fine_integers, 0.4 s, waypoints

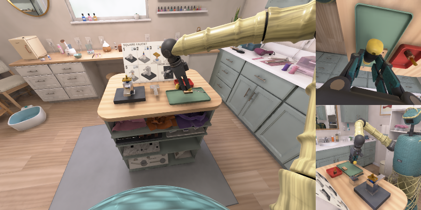R 714 -213 107, 5 -44 -89, 100 -2 7, 31. Base. Camera 132 -34 462, 76 -2 -65, -4 -100 -2
71419,-21323,10710,19802,19017,-3887,3105,0,0,0

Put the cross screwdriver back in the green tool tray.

70227,-20373,5964,17484,18978,-6055,2131,-18,1,2
